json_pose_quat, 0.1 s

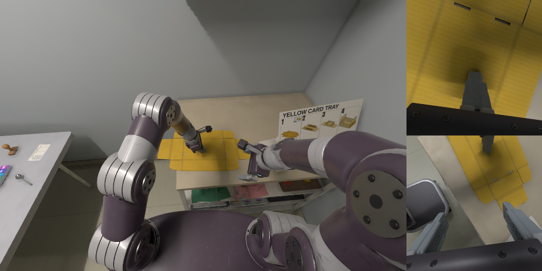R 305 -160 193, 35 26 -90, 92 -29 28, 94. L 481 -2 19, 7 -37 -93, -99 -14 -2, 0. Base. Camera 17 -1 733, 62 0 -78, -1 -100 0
{"right": {"position": [0.305, -0.160, 0.193], "rotation": [0.006, 0.771, 0.596, 0.223], "gripper": 0.094}, "left": {"position": [0.481, -0.002, 0.019], "rotation": [0.119, 0.741, -0.644, 0.149], "gripper": 0.000}, "base": [0.000, 0.000, 0.000]}

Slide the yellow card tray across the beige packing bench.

{"right": {"rotation": [0.007, 0.771, 0.596, 0.224]}, "left": {"position": [0.475, -0.001, 0.013], "rotation": [0.123, 0.742, -0.644, 0.144]}}
